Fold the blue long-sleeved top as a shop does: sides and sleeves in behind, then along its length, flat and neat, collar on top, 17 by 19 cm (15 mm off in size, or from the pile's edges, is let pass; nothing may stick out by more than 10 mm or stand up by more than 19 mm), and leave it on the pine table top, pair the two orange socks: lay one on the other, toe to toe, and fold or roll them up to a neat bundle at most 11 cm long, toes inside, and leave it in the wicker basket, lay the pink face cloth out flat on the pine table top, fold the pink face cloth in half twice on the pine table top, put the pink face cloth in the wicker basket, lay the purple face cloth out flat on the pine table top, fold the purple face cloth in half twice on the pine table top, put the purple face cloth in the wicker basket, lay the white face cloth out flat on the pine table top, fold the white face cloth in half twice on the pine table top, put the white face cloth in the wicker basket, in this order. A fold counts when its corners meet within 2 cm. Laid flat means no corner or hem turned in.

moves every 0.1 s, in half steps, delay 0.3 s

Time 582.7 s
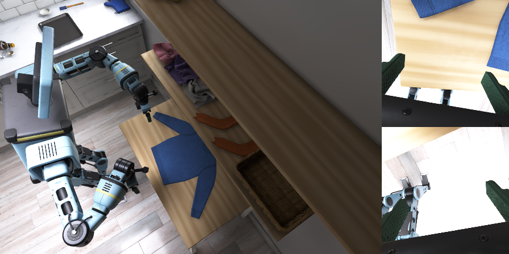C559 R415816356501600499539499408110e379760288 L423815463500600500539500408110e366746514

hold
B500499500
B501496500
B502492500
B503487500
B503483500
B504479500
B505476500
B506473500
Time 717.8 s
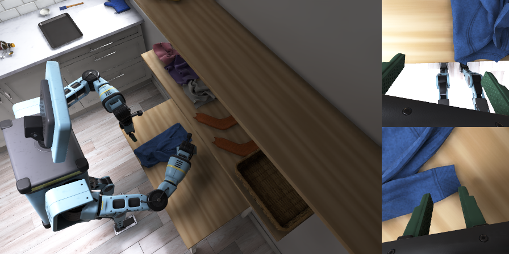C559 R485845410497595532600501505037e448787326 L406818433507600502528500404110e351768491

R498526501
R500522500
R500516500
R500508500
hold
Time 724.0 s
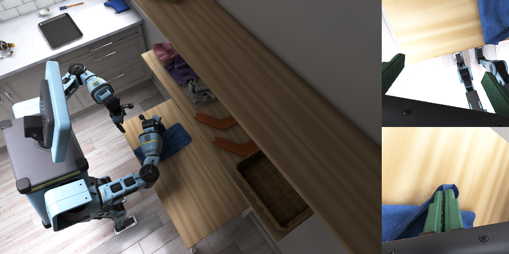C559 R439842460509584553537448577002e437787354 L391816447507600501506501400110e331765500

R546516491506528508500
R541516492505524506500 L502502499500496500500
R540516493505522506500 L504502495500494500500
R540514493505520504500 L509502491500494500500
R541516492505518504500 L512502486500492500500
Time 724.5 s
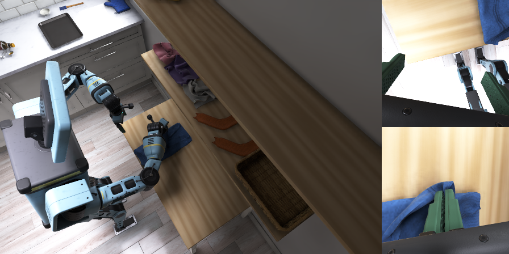C559 R450846458516583554561449561002e436791352 L391816447507600501507501400110e331765500

R542516494504518505500 L514504482500492500500
R542514494504520505500 L516504481500492500500
R538514495505518504500 L516504481500492500500
R525508497504510502500 L512504489
R509502499
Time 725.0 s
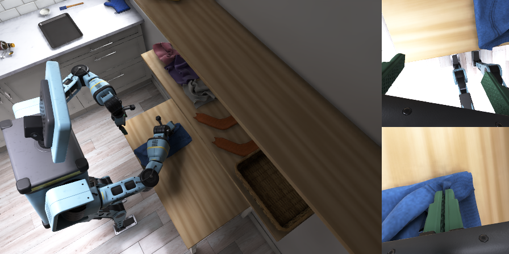C559 R461850456522582554573450546002e435793352 L394817443507600502514501401110e336766499

hold
hold
R504500502500500500510
R508498504500500500520
R506496505
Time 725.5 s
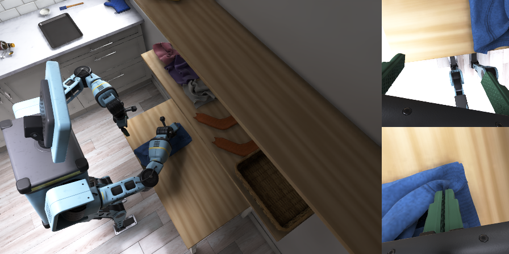C559 R465852455524581554577450540002e435794352 L396817442507600502517501401110e339767497

R504494502500500500508
R502480499
R500464493500500500507
R499454488
R498454487498502501506
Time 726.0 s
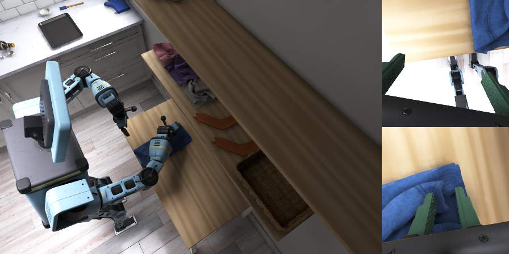C559 R467851456524581554577450540029e435793353 L396817442507600502517500401110e339767497

R496460481498512507500e519480486 L500500497500496500500
R492470476495524514506 L500500497500494500500
R489478468493528518500 L502500496500494500500
R485478462494528519505 L504500495500492500500
R483480456494528519500 L507500492500492500500
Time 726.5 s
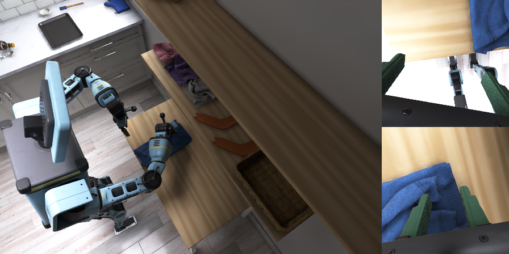C559 R466839452525582551581453536047e440789348 L396817441507600502519500402110e339767497

R477482452493528518506 L509500491500492500500
R474484447493528518500 L506502491500492500500e512496496
R473486446494528519506 L506502491500492500500
R472486444493528520500 L507500490500492500500
R472484444491528519505 L507500490500492500500
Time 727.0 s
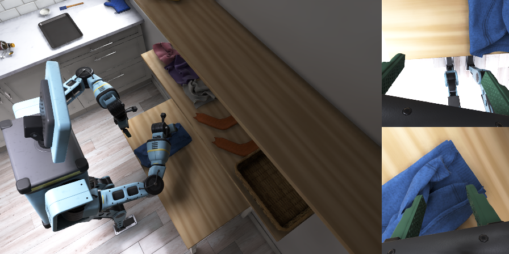C559 R461833440523589540594470513059e443788342 L397817439507600502526500403110e342768496

R471486447493528518500 L507502490499494498500
R468486449493528518507 L506502491499494498500
R471486450493530515500 L507500492500494500500
R470486452494530512507e503500478 L507500492500494500500
R470486452493530510500 L507500492500494500500
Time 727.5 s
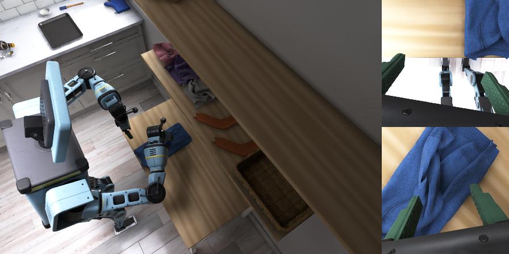C559 R454829427517594530598485491070e445790334 L399818437507600502532500405110e345768494

R470484452493530510506 L505502494500494500500
R469486451493532510500 L505502494500494500500
R467486452493532510507 L505500494500494500500
R466486453493530510500e509488481 L507500492500494500500
R465486452493530510507e520468476 L506502491499494498500
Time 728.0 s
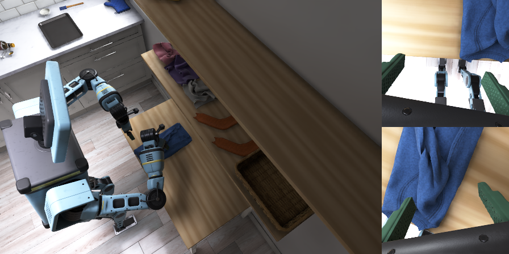C559 R446825413514597520593494463089e446791328 L401818435507600502537500407110e347768493

R463484450493530510500e521462475 L506502491499494498500
R463486450493532510507e518462474 L505502494500494500500
R462486451493532510500e518458474 L505500494500494500500
R463488453493528510500e515460477 L505502494500494500500
R476494470495518506500e509476486
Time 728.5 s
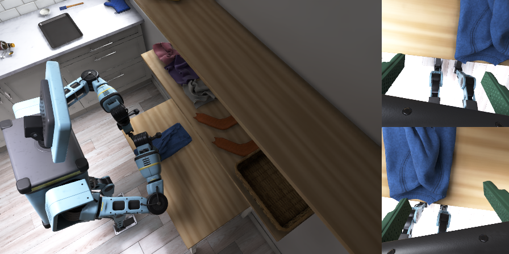C559 R436821399510599511578499437103e448787321 L402818433507600502543499410110e350769491

L502500499
R500500500 L500500500
hold
hold
hold
